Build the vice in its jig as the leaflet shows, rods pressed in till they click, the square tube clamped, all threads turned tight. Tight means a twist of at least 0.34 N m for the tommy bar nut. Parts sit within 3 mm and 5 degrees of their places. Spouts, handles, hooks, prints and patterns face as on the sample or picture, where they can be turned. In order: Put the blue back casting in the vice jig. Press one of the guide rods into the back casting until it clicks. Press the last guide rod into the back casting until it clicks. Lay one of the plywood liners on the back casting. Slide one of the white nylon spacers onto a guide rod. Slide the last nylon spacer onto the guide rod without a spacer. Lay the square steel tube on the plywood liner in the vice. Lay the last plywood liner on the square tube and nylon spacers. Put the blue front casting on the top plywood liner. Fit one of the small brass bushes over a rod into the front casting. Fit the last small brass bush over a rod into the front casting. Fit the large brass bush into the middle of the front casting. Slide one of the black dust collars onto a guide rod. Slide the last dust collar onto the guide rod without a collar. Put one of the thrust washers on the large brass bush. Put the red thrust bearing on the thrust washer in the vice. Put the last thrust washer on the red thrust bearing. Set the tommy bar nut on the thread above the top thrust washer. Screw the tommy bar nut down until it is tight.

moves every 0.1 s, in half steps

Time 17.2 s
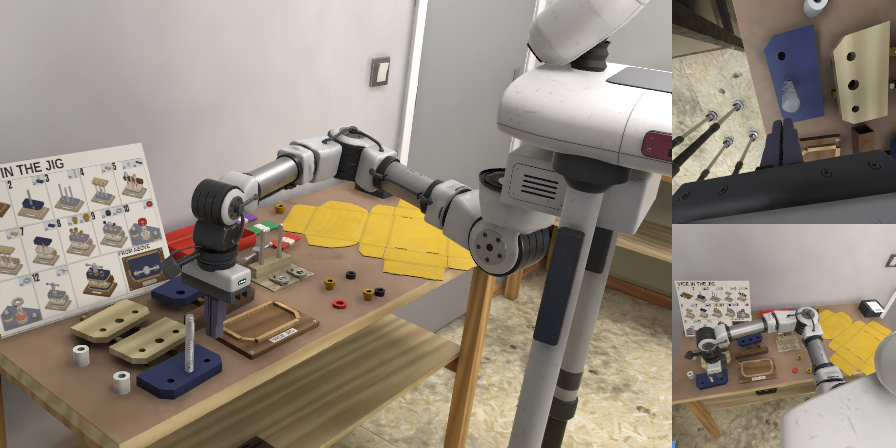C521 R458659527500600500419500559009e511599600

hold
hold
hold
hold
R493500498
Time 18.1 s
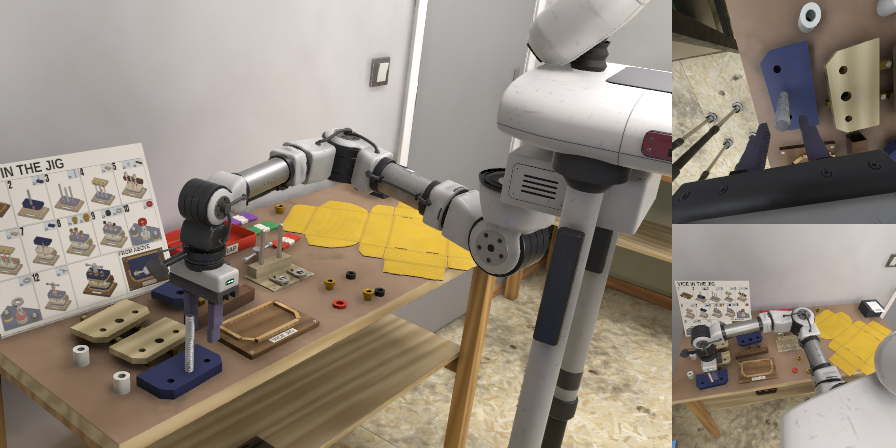C521 R452659525500600500419500559039e508599596

R476500475
R485500482501500502500
R493500492
hold
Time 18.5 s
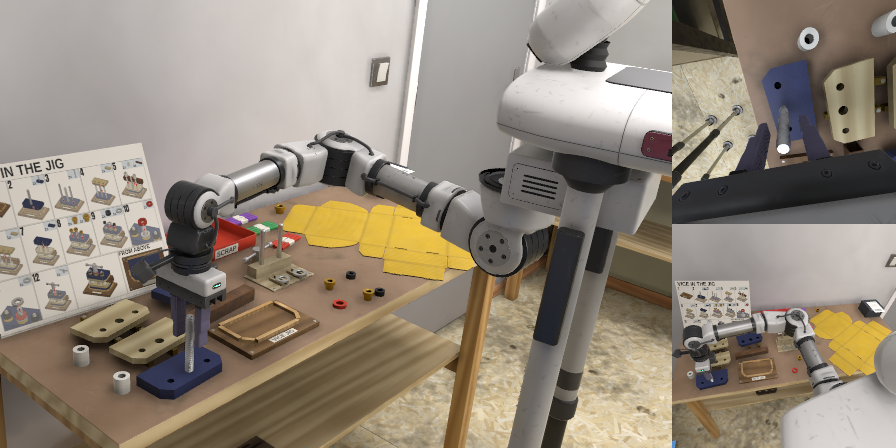C521 R449659521499600500419500559039e505599592

hold
R500500500500500500461
hold
hold
hold
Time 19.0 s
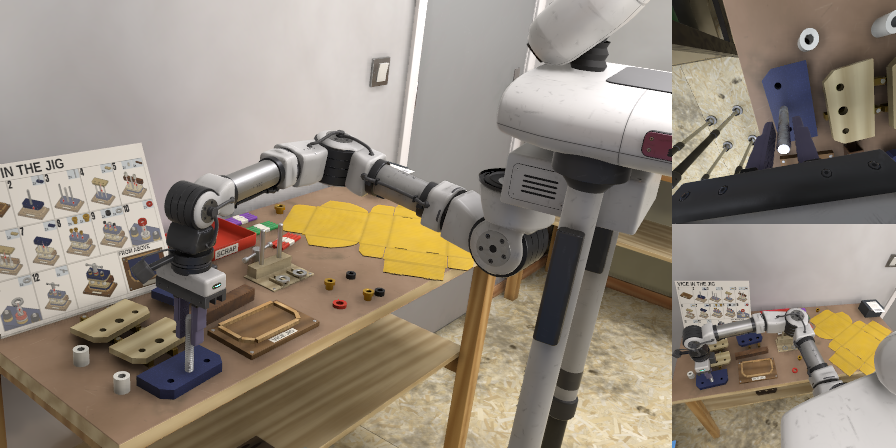C521 R449659521499600500419499559016e505599592

hold
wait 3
R501484502
R505468507
R515448524500502500500
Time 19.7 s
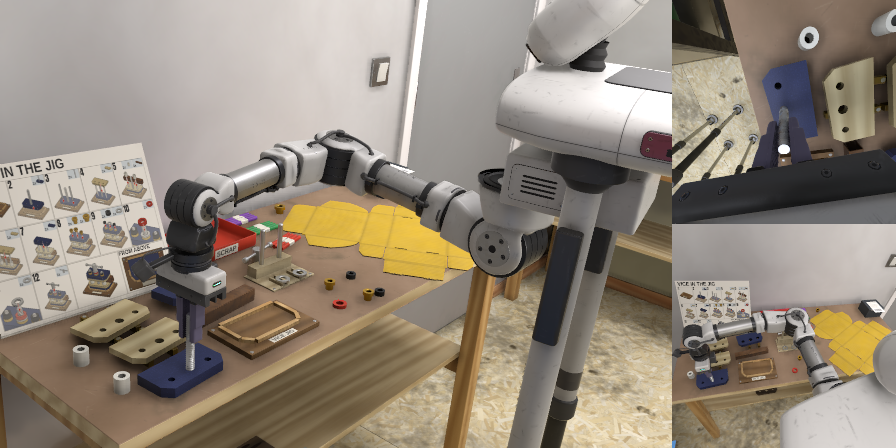C521 R449657521500600500419500559014e505598593

R532440546500502500500
R548444572501504497500
R557464588501504497500
R560480595501504497500e575500577
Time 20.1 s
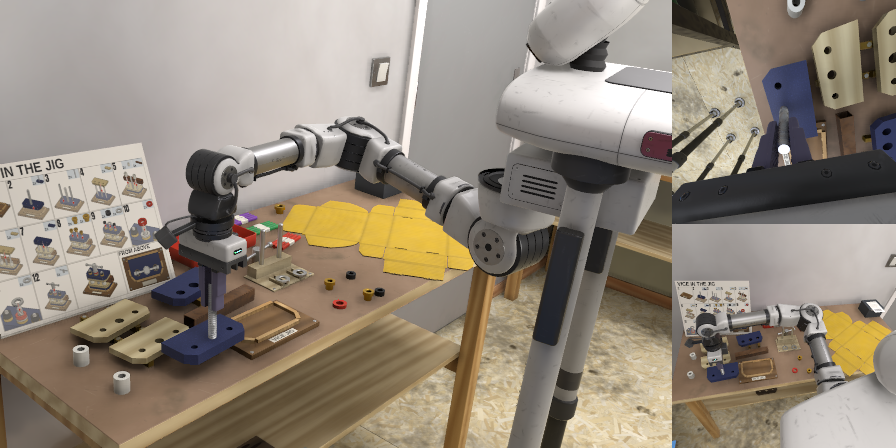C521 R458648534502600499421502561014e515593604

R564486594499504496500e578510574
R562486594501506496500e582506568
R561486593501506496500e586498560
R556492584e582500551
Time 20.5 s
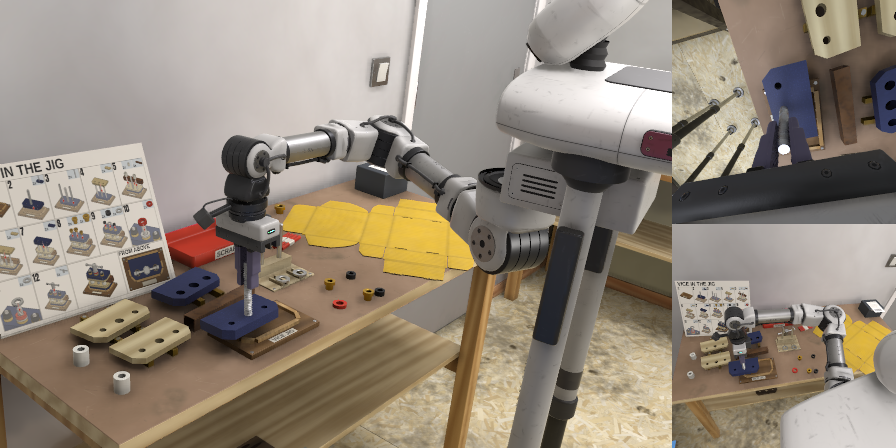C521 R471647554505600499423505564014e532595618

R547498570499502498500e572502540
R532506548499502498500e548508525
R518510527e526508514
R507506508e511506507
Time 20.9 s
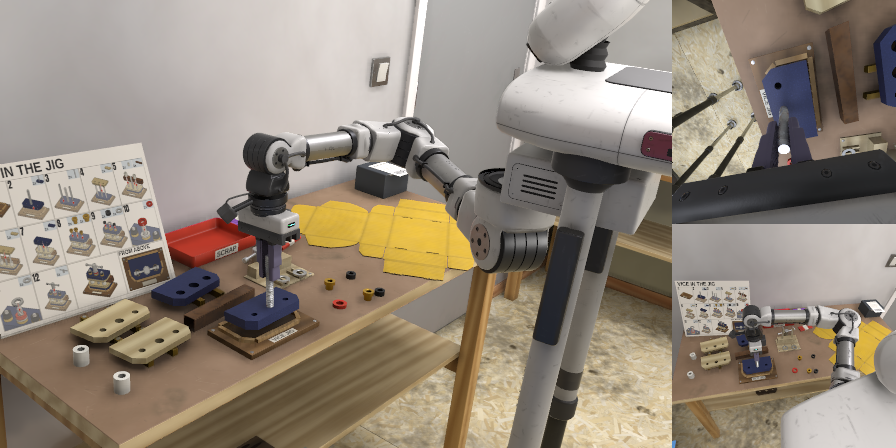C521 R478650565507600498424506565014e543597624

Re503498501
hold
R500490500
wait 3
R502490499
hold
hold
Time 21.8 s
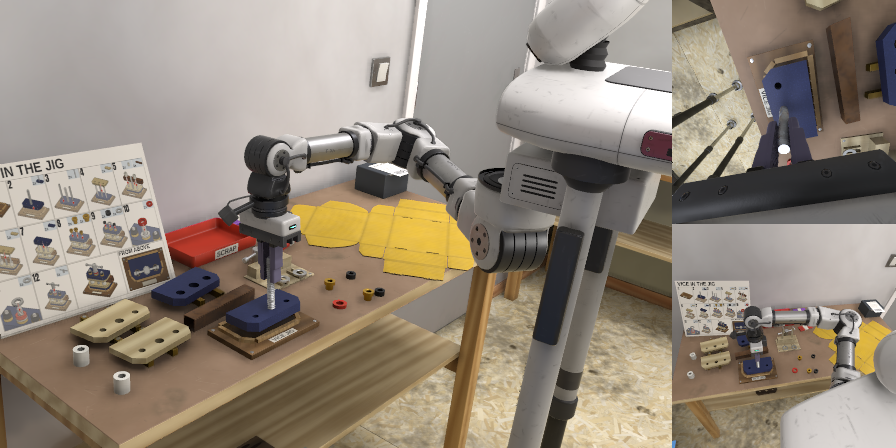C521 R478651565507600498424506565014e543598625

R500490500
hold
R500494500
R500500500502502499500
R500504500
R500506500500502500500
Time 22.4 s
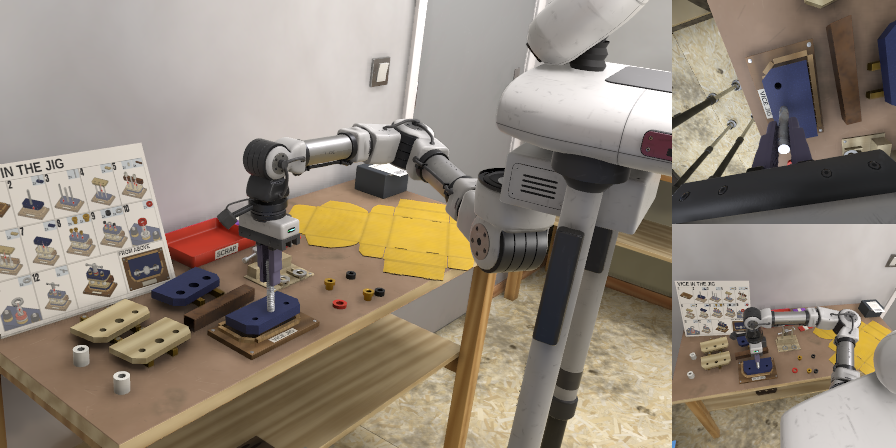C521 R478652565507600499425506566014e543598625

R501504502
hold
R498492501
R493490498
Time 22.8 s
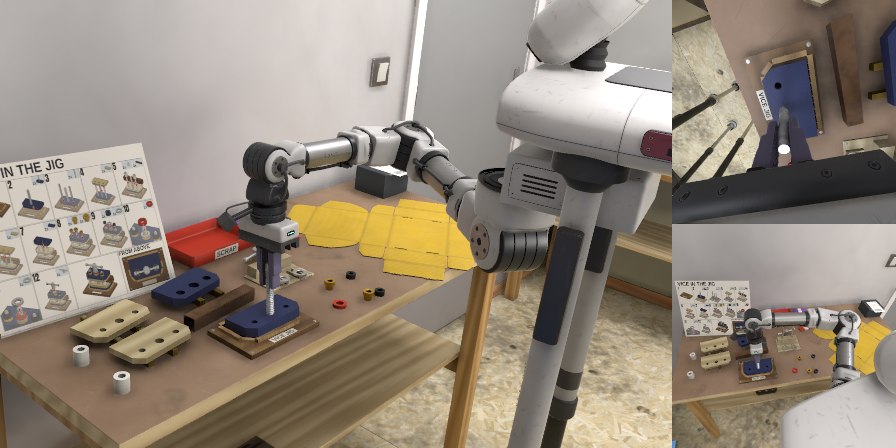C521 R478654566507600498425507566014e543599625

R489492498
R487492498
R491492499501500504500
R499494498502500510500
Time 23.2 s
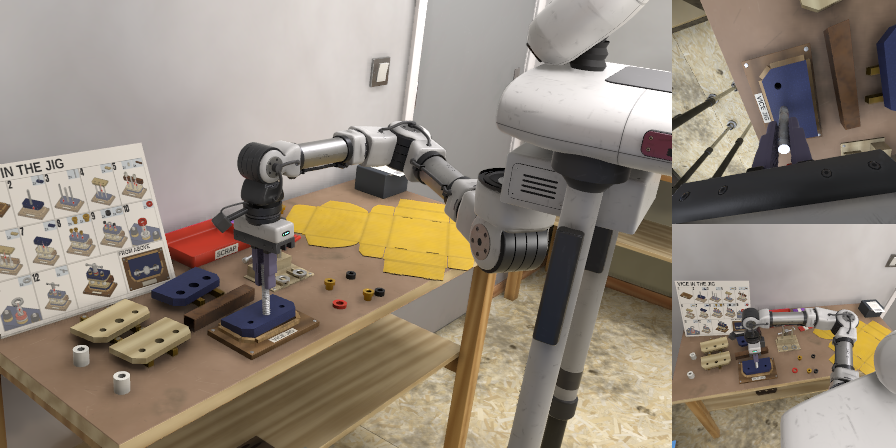C521 R476654565507600498425506566014e541599624

R503498497503500514500
R504500499503500514500
R504500499502500510500
R504500501
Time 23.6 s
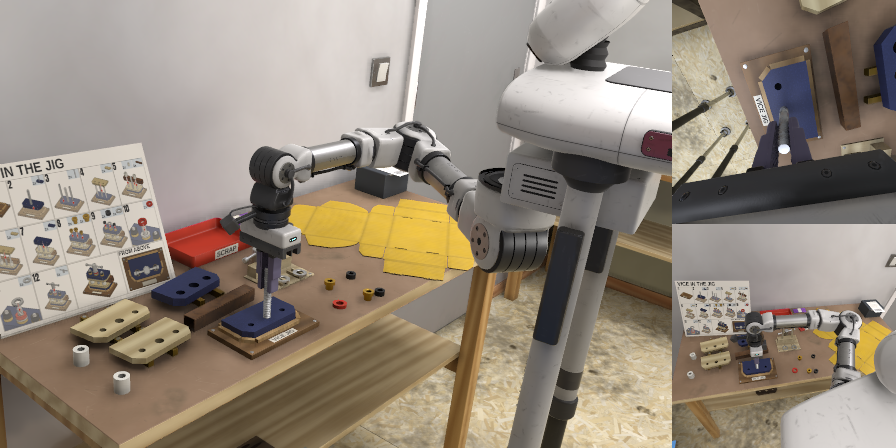C521 R477656565500600500425500566014e544599625

R504498501
R504496501
R504496501
hold
hold
